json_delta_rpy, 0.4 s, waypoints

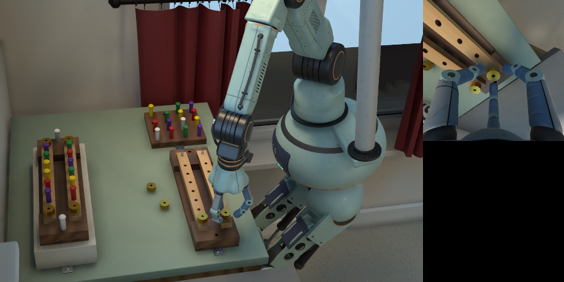R 301 332 74, 0 0 -100, -25 97 0, 38, tips 0 -27 146, 24 13 147, -24 14 147. Base. Camera 659 1476 1155, -21 -78 -59, -97 22 5

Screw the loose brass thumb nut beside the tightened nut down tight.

{"arm": {"position": {"x": 0.0, "y": 0.2, "z": -0.9}, "rotation": {"roll": -0.3, "pitch": 0.1, "yaw": 48.0}, "thumb": {"thumb_x": 0.0, "thumb_y": 0.1, "thumb_z": 0.1}, "index": {"index_x": 0.2, "index_y": 0.8, "index_z": -0.5}, "middle": {"middle_x": 0.6, "middle_y": 0.0, "middle_z": -0.8}}, "base": {"forward": -0.2, "left": 0.0, "turn_left": 0.0}}
